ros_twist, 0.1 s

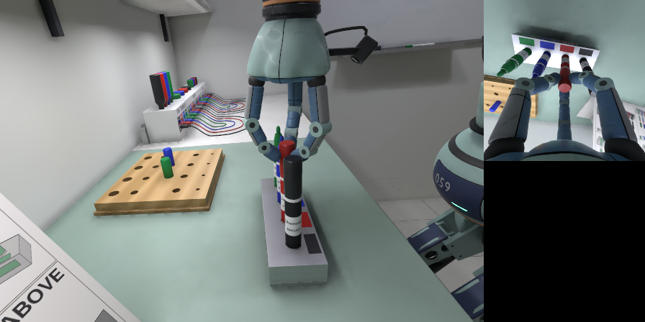R 436 205 149, 4 -1 -100, 34 94 1, 15, tips 0 -15 146, 14 8 145, -13 8 146. Base. Camera 475 514 277, 6 -91 -41, -100 -3 -9

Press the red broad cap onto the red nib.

twist: {linear: {x: 0.004, y: 0.001, z: 0.036}, angular: {x: 0.00, y: 0.00, z: 0.00}}
gripper: {position: 0.000}
thumb: {thumb_x: 0.000, thumb_y: 0.000, thumb_z: 0.000}
index: {index_x: 0.000, index_y: 0.000, index_z: 0.000}
middle: {middle_x: 0.000, middle_y: 0.000, middle_z: 0.000}
cmd_vel: {linear: {x: 0.000, y: 0.000}, angular: {z: 0.00}}
